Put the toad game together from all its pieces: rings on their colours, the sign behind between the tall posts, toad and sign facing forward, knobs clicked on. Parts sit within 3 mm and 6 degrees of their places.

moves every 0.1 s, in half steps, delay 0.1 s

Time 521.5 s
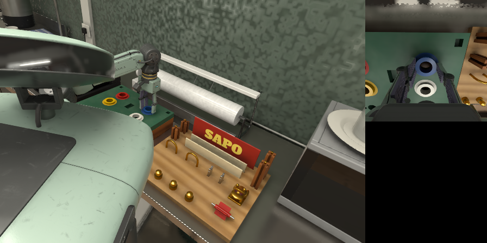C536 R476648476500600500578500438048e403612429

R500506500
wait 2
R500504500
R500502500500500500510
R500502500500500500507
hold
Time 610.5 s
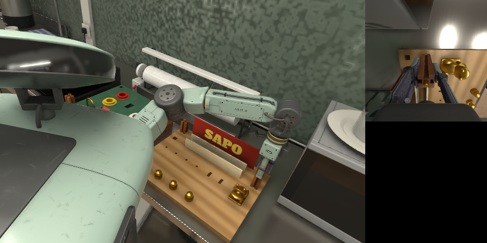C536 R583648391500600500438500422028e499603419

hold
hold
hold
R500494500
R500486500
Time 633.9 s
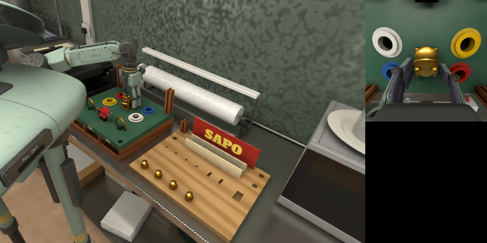C536 R454645485500600500422500562068e369609470

R500446500e509470491
R502424498e515458488
R516420484500498500500e527456491
R534430470500494500460e539456492
R553450456500484500460e549454491
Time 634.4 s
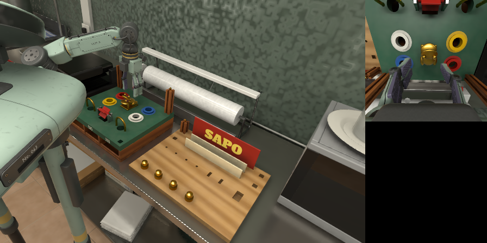C536 R458627482500600500420500560067e375599468

R567468445500472500460e555452490
R571480444500466500460e562470501
R569488445500462500463e568486508
R568496451500462500500e567500512
R570500453500462500500e572500508
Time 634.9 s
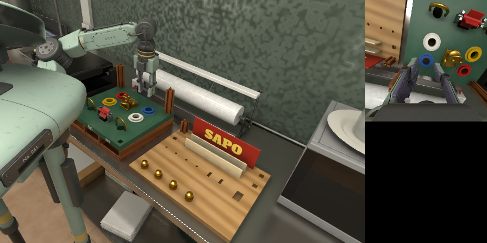C536 R479622466500600500404500529024e392592468

R572502454500462500500e574502506
R572502454500462500500e574504504
R573502456498462498500e578508503
R573502460498462498500e577508497
R575504462500464500500
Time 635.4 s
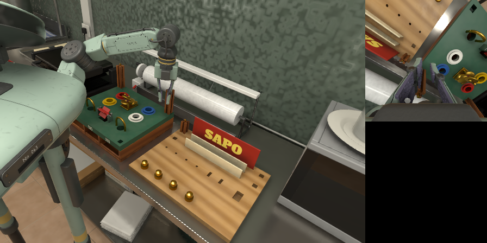C536 R499622454500600500400500493018e413593469

R579504463500462500500e578500483
R578502465500462498500e580506483
R576502468500462498500
R576504468500462498500
R580504471502464498500
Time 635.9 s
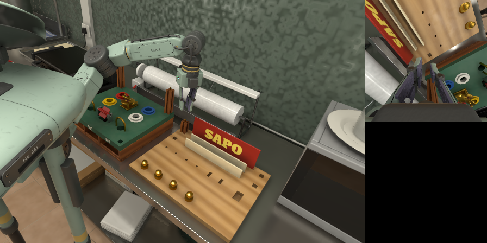C536 R521623444500600500409500458018e435593462

R580504473500464498500e571494458
R579506475500462498500e570496453
R581508479500462498500e572504450
R583512479500464498500e575512446
R585520481500466498500e577518442
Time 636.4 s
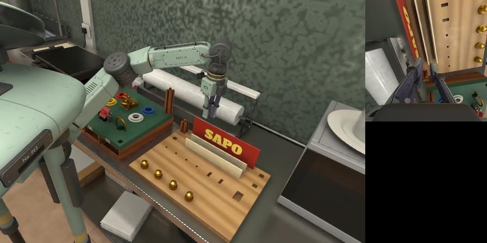C536 R541625438500600500427500431018e456594449

R584528483500472498500e578524436
R570538488502482498500
R551546494
R526538499
R510526501500500500500
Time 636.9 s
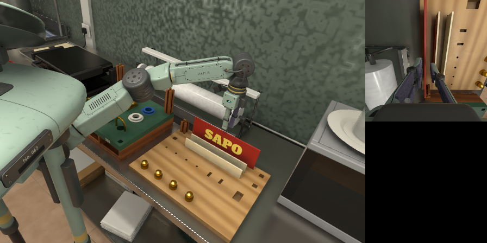C536 R557635435500600500438500422018e471601437

R502512500
R500504500
hold
hold
R500512500
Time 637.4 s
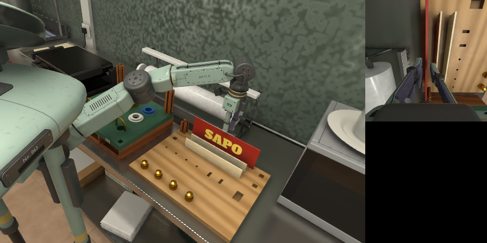C536 R557636435500600500438500422018e471602438

R502528498
R502548500
R500562500e489518529
R500574500e486522531
R500572500
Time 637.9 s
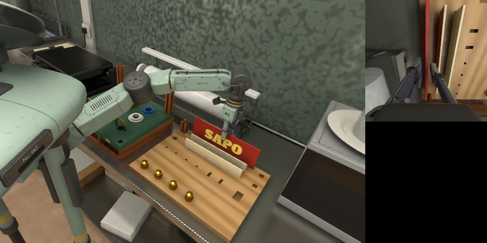C536 R557650435500600500438500422018e469607444

R500564500
R500552500500500498496
R500534500
R500520500
R500510500
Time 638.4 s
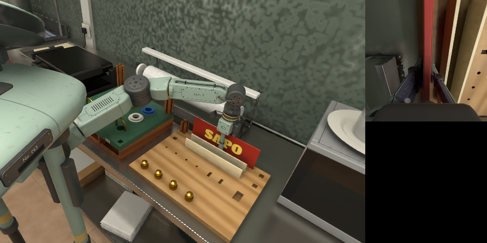C536 R557663435501600500438501422014e468612448

hold
hold
R500498500500500500486
hold
hold
